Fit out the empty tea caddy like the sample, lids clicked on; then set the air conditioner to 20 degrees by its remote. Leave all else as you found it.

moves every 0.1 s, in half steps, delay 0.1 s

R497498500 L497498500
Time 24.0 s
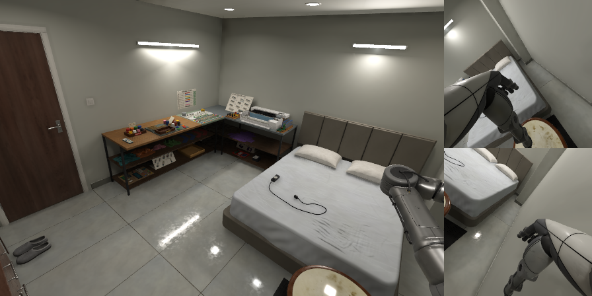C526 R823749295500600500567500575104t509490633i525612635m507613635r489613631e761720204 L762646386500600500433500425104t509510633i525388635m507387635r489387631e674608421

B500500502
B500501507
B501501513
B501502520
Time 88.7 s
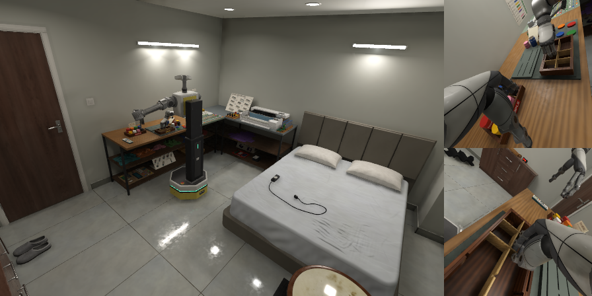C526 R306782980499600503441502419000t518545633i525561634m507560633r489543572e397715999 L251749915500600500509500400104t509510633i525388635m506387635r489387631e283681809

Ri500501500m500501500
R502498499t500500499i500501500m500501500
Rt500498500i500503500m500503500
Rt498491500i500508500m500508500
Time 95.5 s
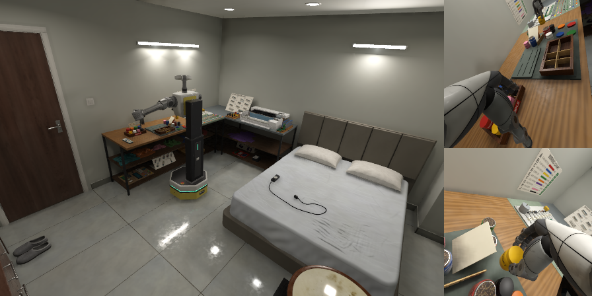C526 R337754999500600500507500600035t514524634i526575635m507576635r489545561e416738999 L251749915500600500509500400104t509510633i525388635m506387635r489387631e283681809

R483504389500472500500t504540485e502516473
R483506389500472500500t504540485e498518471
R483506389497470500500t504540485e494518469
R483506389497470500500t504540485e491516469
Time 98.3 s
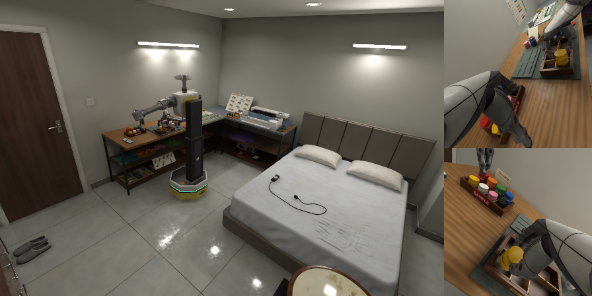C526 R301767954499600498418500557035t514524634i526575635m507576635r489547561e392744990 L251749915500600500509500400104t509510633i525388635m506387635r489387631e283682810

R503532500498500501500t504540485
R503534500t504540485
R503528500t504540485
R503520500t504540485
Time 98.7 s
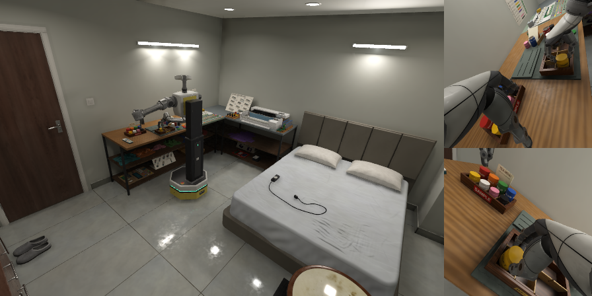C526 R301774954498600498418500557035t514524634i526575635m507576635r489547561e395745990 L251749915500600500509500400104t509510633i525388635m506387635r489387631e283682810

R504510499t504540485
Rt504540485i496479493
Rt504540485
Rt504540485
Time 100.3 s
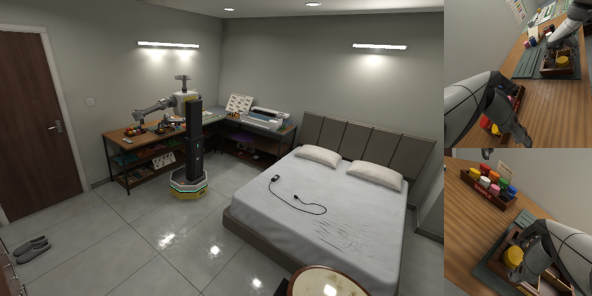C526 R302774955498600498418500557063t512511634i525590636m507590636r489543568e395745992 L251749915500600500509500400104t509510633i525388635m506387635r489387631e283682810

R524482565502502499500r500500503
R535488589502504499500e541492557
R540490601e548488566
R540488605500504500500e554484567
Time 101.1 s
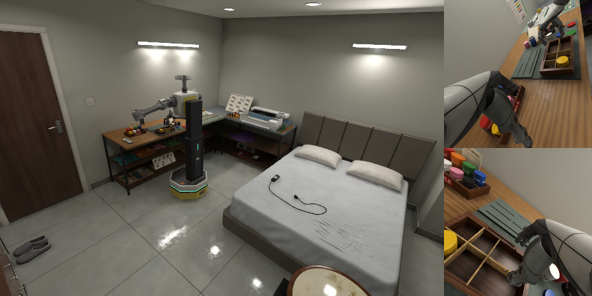C526 R316769994499600499420500560068t512509634i525593636m507593635r489543571e415739999 L251749915500600500509500400104t509510633i525388635m506387635r489387631e283682810

R542488607502504499500e558468556
R542488607502504499500e557464555
R540488605502504499500e555462551
R535488594e549464543
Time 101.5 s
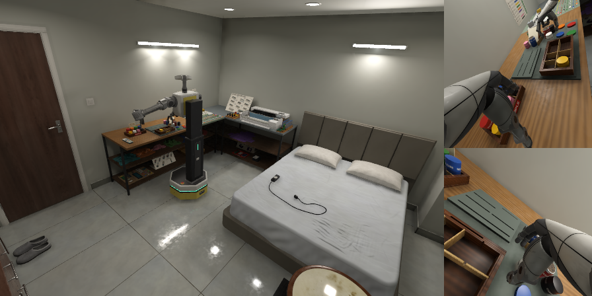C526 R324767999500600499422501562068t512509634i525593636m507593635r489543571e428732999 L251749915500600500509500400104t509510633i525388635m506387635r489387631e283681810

R529490576e540470532
R520494545501502502500e522480519
R511498517
R504498502
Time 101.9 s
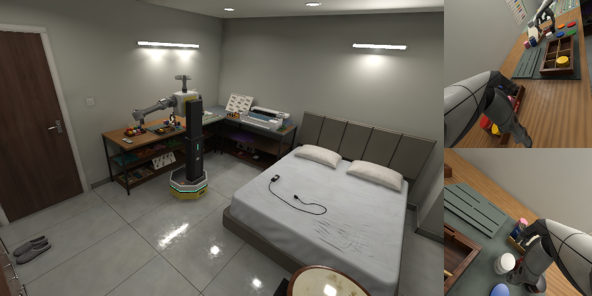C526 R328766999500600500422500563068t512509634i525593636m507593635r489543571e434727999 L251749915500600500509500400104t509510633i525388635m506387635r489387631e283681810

hold
R501500502t500502500m500499500
R503514500502500499500t501505500i500497500m500495500
R504532499502502499500t501505500i500496500
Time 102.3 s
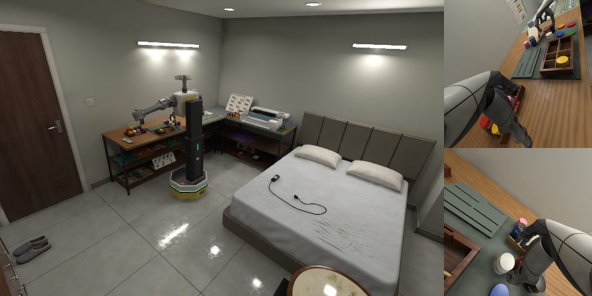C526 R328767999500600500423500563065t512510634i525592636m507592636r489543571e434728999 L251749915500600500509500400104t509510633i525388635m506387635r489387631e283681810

R504542499t501505500m500495500
R503544500t501504500i500496500m500495500
R503536500t501504500i500496500m500495500
R503530500t501504500i500496500m500495500
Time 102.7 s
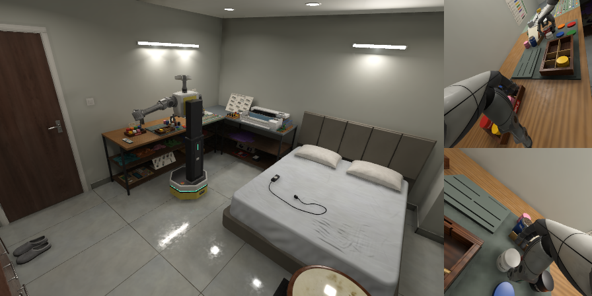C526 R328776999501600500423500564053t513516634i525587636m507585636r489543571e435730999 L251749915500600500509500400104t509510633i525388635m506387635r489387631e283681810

R503516500t501504500i500495500m500495500
Ri500495500m500495500
Rt501503501i500494500m500495500
Rt501503501i500494500m500495500
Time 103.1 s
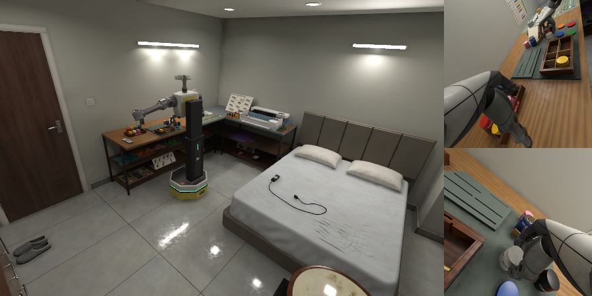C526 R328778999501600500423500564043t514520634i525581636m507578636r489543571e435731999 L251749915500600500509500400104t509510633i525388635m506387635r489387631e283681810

R503500500t501504500i500494500m500495500
Rt501506500i500494500m500499500
Rt501506499i500497499m500497499
Rt502522495i499490497m500490496r500500498
Rt504536488i498482494m499482493r500500497
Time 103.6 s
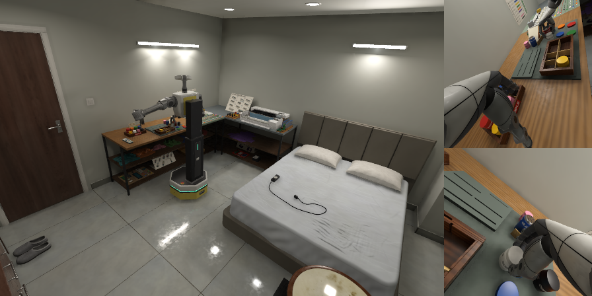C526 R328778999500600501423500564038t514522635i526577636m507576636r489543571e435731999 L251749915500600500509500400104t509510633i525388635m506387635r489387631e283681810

R503498500t504541485i498479494m499480492r500500497
R502480499t504541484i497478493m499480492r500500497
R502458499t504540484r500500497
R499438496t504540484m500480492r500500497e487482523
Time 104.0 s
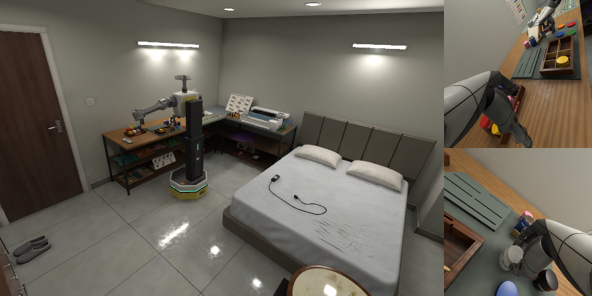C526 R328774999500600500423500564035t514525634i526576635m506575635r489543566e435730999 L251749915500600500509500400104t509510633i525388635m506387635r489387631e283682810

R499432488t504540484r500500497
R492446463500498500500t504540484r500501497
R484466437500496500500t504540484r500501497
R479482413500496500500t504540484
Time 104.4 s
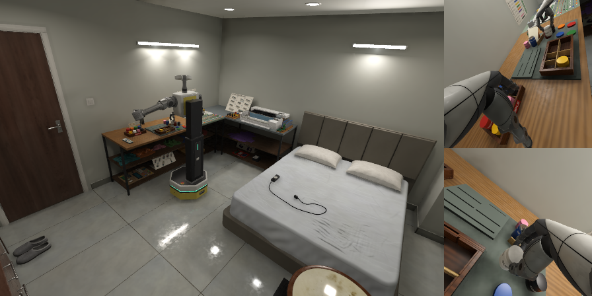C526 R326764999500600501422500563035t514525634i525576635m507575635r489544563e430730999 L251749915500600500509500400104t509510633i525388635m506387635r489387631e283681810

R474488401500496500500t504540484r500501498e440530465
R472492395500496500500t504540485e435528459
R472494395499494498500t504540485r500502499e433528453
R472494395t504540484e435528449
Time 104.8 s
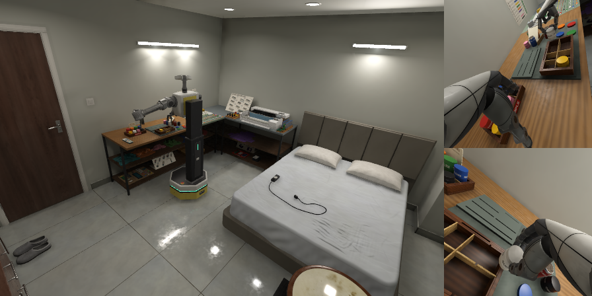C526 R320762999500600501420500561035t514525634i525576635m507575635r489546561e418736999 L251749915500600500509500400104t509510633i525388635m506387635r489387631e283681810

R472494395498496501500t504540484e436526446
R474492394498494501500t504540484e436522443
R475494395t504540484e436518440
R476494407500496500500t504540484
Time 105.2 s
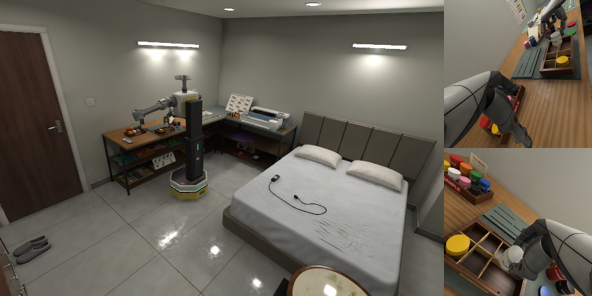C526 R314761977500600500418500558035t514525634i525576635m507575635r489547560e404741999 L251749915500600500509500400104t509510633i525388635m506387635r489387631e283682810

R480496425500496500500t504540485
R491510452t504540485
R497524477498498501500t504540485
R502522493t504540484
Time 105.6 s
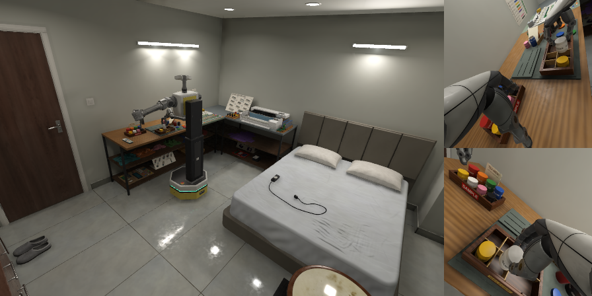C526 R311764966500600501417500556035t514525634i525576635m507575635r489547560e399743999 L251749915500600500509500400104t509510633i525388635m506387635r489387631e283682810

R503510500t504540484
Rt503540484
Rt503540484
Rt503540484
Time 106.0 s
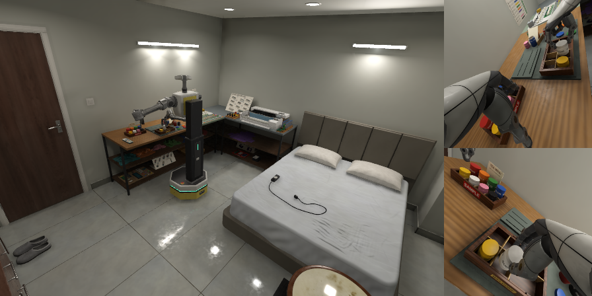C526 R311765965500600500417500556035t514525634i525576635m507575635r489547560e400743999 L251749915500600500509500400104t509510633i525388635m506387635r489387631e283682810

R503508500t503540485
R501520502t503540485
R501534502t503540484e508500504
R503542500t503540484e511502504
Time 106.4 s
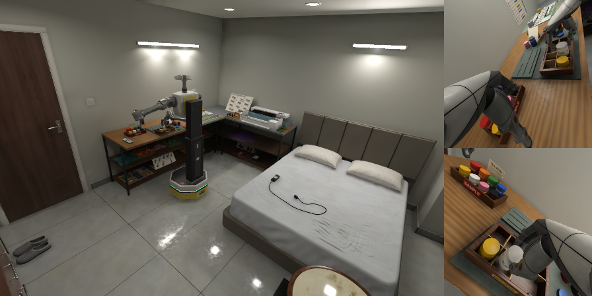C526 R310769966500600500417500556035t514525634i525576635m507575635r489547560e401743999 L251749915500600500509500400104t509510633i525388635m506387635r489387631e283682810

R503538500t503540484e511502501
R503528500t503540485e509502498
R503516500t503540485e504500499
Rt503540484
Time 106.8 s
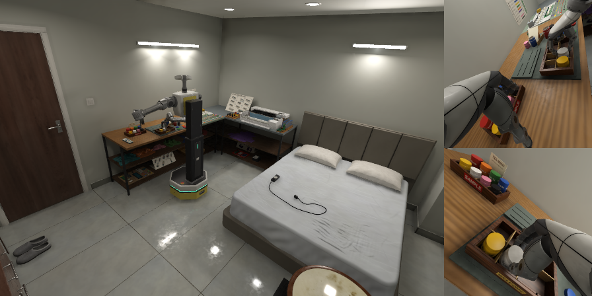C526 R311776966500600500417500556035t514525634i525576635m507575635r489547560e403744999 L251749915500600500509500400104t509510633i525388635m506387635r489387631e283682810

Rt503540484
Rt503540484
Rt502534489i498481495m499483494
R503498500t501515497i499492499m500493498
R503500500t500499500i499500500m501500500
Ri500501500m500501500
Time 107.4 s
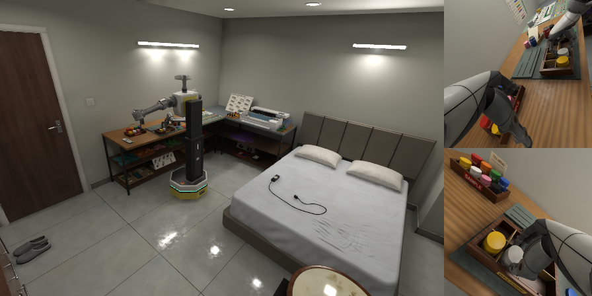C526 R311776966500600500417500556037t514523634i526577636m507576635r489547560e403744999 L251749915500600500509500400104t509510633i525388635m506387635r489387631e283682810

hold
Rt500501500i500501500m500501500
Rt500499500i500502500m500502500
Rt499495499i499506499m500506499r500499502
Rt499492499i500509499m500509499r500498505
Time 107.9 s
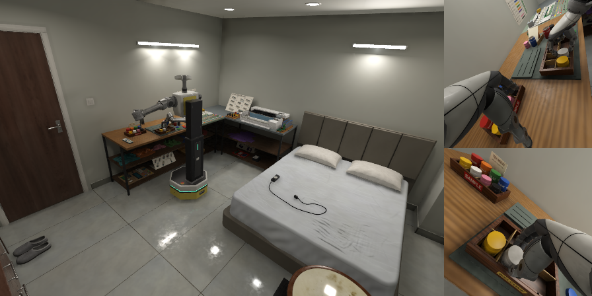C526 R311776966500600500417500556043t514520634i526580635m507579635r489546561e403744999 L251749915500600500509500400104t509510633i525388635m506387635r489387631e283682810

R503494500t499491500i500510500m500511500r500499506
R505478504t499492500i500511500m500511500r500499506
R513468510500498500500t499492500i500510500m500510500r500499505
R528476526500494500500t499494500i500506500m500506500r500499504
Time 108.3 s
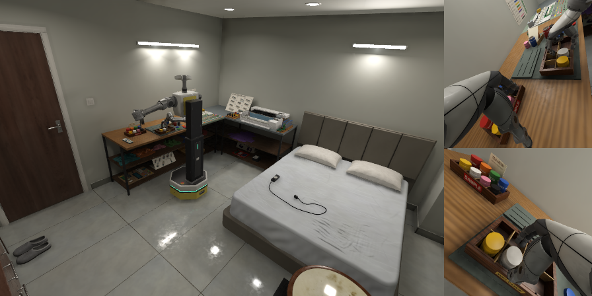C526 R311773966500600500417500556067t512510634i525594635m507593635r489544568e403744999 L251749915500600500509500400104t509510633i525388635m506387635r489387631e283682810

R545490546500492500500i500502500r500499503e546490550
R564498564500488500500i500499500e572482568
R576502575500486500500e590472577
R579504580500484500500e599462576
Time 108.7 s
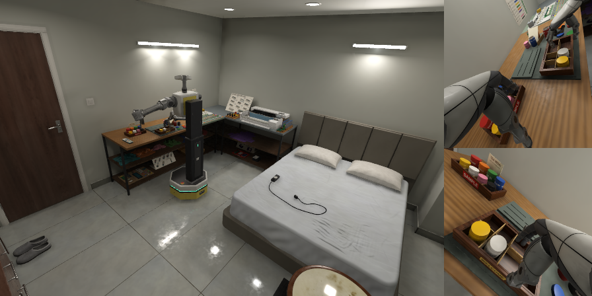C526 R321772976500600500413500550073t511506634i526596635m507596635r489543571e413742999 L251749915500600500509500400104t509510633i525388635m506387635r489387631e283682810

R577504580500484500500e602454573
R578502579500484500500e602444570
R578502579500484500500e601434566
R578504579499486498500e601424559
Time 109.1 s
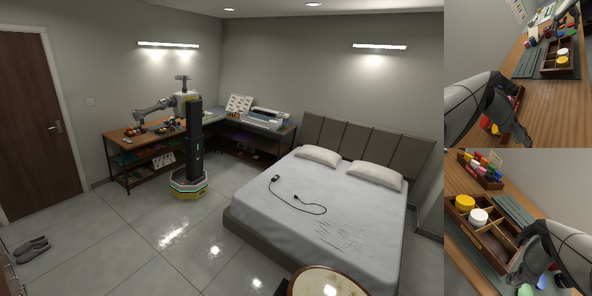C526 R339773995500600500408499538073t511506634i526595635m507596635r489543571e440729999 L251749915500600500509500400104t509510633i525388635m506387635r489387631e283682810

R578504581499486498500e600414554
R579504580500484500500e597408547
R578502581500484500500e592404540
R578502579500484500500e581400533
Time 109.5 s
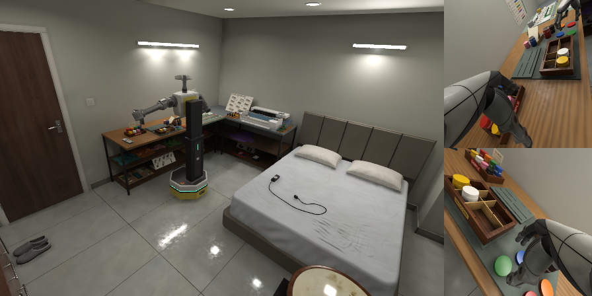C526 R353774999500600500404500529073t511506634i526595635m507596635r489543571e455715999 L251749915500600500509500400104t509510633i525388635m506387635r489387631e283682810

R574502577500486500500e571400526
R569504570500486500500
R559506560500490500500
R539512541500494500500
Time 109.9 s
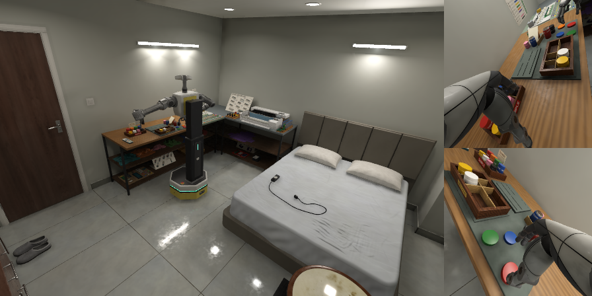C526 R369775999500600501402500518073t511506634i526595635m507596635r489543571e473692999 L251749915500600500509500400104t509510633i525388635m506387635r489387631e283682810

R522518519
R508512507500498500500
hold
hold
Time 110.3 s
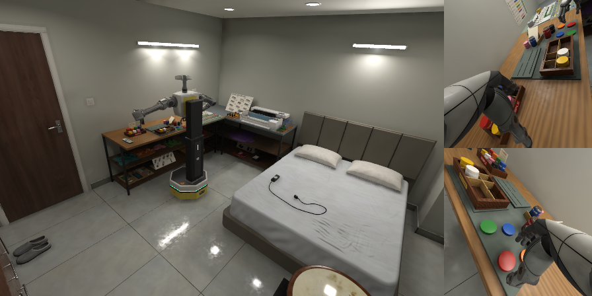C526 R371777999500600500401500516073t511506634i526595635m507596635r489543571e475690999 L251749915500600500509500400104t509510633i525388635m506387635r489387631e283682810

hold
R500516497t500503500i500497500m500498500
R499532496t501506500i500494500m500495500
R500540497497502500500i500494500
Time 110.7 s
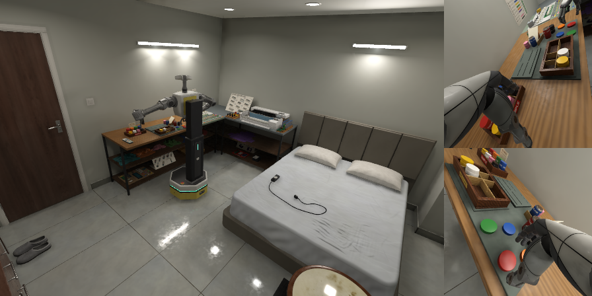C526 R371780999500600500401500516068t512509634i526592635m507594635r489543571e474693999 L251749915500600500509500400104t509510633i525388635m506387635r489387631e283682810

R502538499t501505500i500494500m500495500
R502532499500500500500t501505500i500495500m500495500
R502524499i500495500m500495500
R502514499t501504500i500495500m500495500
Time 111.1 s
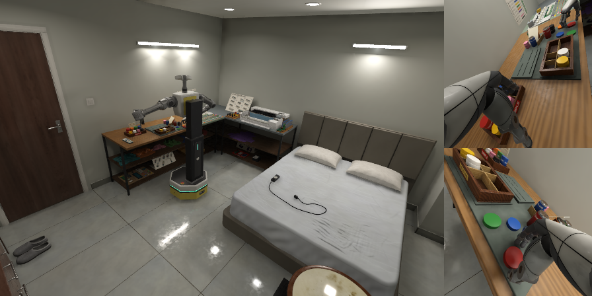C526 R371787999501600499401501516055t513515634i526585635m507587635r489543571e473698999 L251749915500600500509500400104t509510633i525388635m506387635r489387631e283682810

Rt501504500i500495500m500495500
Rt501504500i500496500m500495500
Rt501504500i500496500m500495500
Rt500499500i500501500m500495500
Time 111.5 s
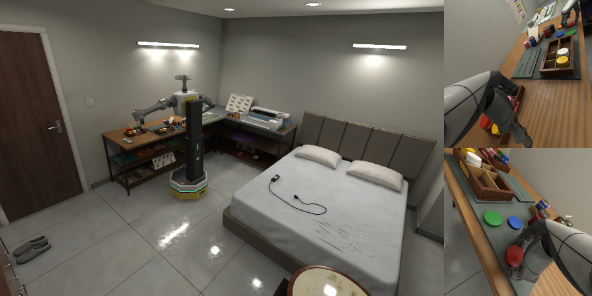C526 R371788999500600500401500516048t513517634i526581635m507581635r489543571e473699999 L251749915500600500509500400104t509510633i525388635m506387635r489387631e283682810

Rt500502500i500499500m500499500
Rt501511499i499495500m500496499r500500498
Rt502521497i499491499m500493498r500500497
R502496499t502522496i499490498m500491497r500500497
R502480499t502522496i499488498m500488497r500500497
R498460501t501522496i499487498r500500497
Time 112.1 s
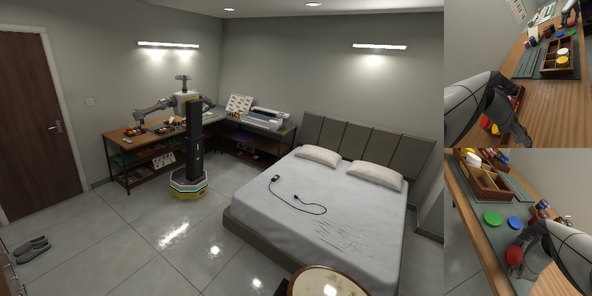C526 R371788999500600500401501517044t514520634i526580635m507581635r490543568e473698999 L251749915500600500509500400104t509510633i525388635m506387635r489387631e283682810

R486452505500502500500t501522495i499488498r500500497
R469452512500504500500t502522495r500500497
R446450519500508500500t502523495r500501497e456486531
R431444525501510502500t502523495r500501497e444488535
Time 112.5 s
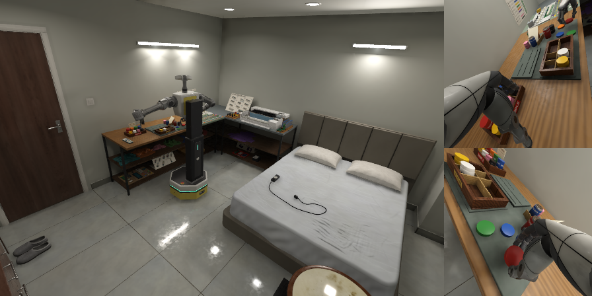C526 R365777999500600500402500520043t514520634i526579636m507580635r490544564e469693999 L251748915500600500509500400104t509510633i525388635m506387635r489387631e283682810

R424442529501510502500t502522495r500501497e438490535
R422440527500510500500t502522495e436494532
R424440526500510500500t502522495r500501499e434494528
R424442526500510500500t502522495r499502499
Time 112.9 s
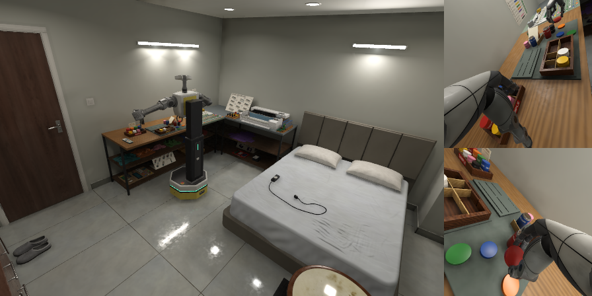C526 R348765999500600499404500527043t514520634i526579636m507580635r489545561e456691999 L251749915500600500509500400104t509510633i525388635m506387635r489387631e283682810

R428446525501510502500t502522495
R436454522501508502500t502522495
R455478517501506502500t502522495
R471504512t502522495
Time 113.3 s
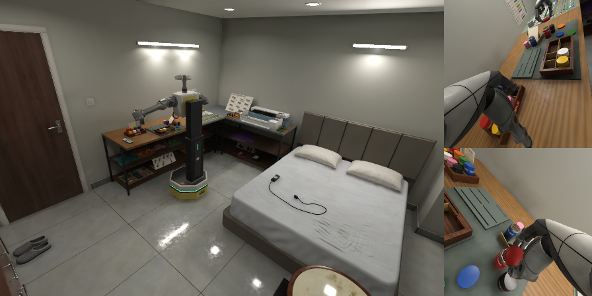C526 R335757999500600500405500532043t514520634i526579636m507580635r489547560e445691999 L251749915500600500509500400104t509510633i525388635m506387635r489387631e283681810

R489528506t502522495
R498540501t502522495
R502532499t502522495
Rt502522495
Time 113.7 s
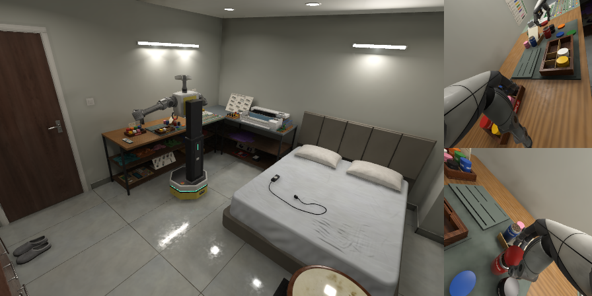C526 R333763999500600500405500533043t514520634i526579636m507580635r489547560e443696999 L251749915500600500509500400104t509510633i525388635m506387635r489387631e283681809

Rt502522495
Rt502522495
R504500499t502522495
R502506499502502499500t502522495
R500514497504502499500t502522495
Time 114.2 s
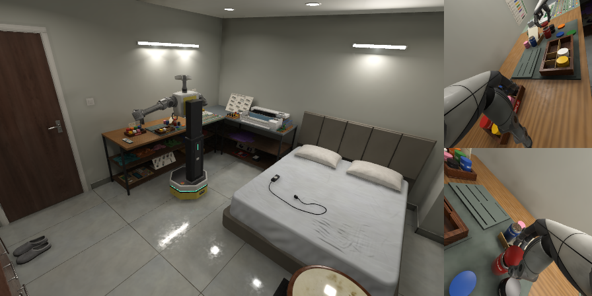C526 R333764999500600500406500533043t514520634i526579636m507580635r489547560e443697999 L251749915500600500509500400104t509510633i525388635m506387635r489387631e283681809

R500520497504500499500t502522495
R502522499t502522495
R502520499t502522495
R503516500t502522495
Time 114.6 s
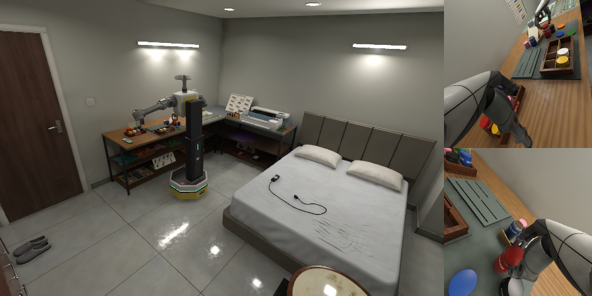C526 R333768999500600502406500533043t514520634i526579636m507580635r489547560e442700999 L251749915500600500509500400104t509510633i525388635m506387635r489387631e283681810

R503508500t502522495
R502502499t502522495
Rt502522495
Rt502522495
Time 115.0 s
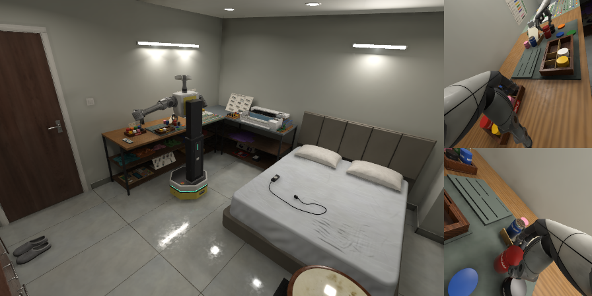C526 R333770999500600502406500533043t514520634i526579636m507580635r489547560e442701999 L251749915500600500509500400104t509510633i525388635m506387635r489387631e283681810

Rt503527494i498486497m499487497
R503500500t504539487i497480495m499481494
R502502499498498501500t505541486i497479494m499480493
R502508499t505542486i497477494m499479493
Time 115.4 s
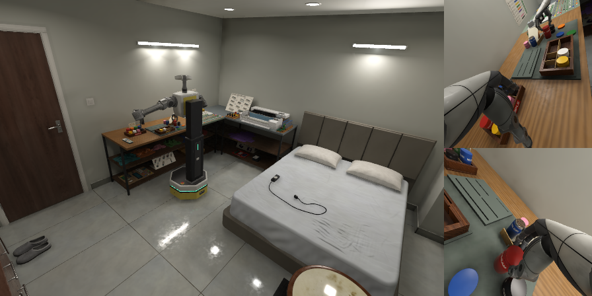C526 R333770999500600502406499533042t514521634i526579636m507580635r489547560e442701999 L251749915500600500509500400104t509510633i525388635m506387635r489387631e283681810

R503514500t505542486
R503522500t505542486
R503532500t505542485i497478494
R503528500t505542485e494512495
